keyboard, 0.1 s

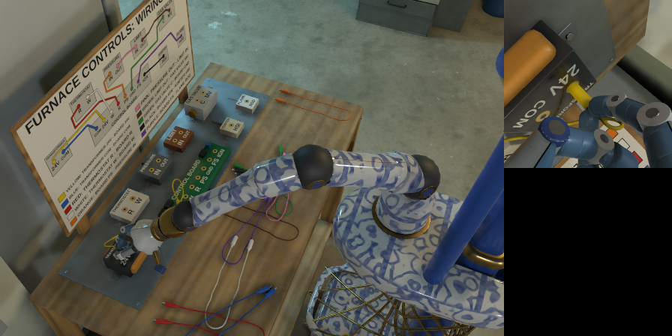R -340 1146 657, -76 64 -1, -64 -76 -5, 15, tips 0 29 101, 7 5 143, -7 5 143. Base. Camera 2071, 1 77 63, 100 -1 0

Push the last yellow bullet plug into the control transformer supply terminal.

> a2 r2 x1
